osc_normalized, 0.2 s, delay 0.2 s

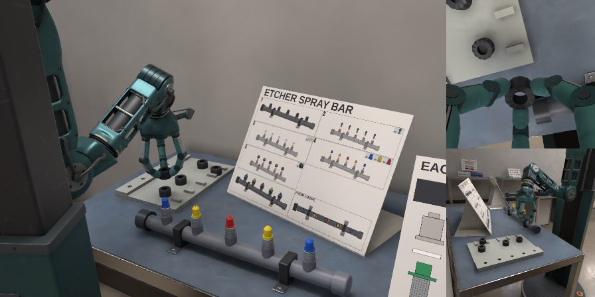R 353 -110 116, 1 0 -100, -94 -33 -1, 26, tips 0 -21 152, 18 10 152, -19 11 152. Base. Camera -610 -416 556, 92 15 -37, 14 -99 -6

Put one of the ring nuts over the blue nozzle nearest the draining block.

[-0.239, -0.059, 0.049, 0.002, 0.004, -0.045, 0.85, 0.000, 0.000, 0.000, 0.000, 0.000, 0.000, 0.000, 0.000, 0.000, 0.000, 0.000, 0.000]
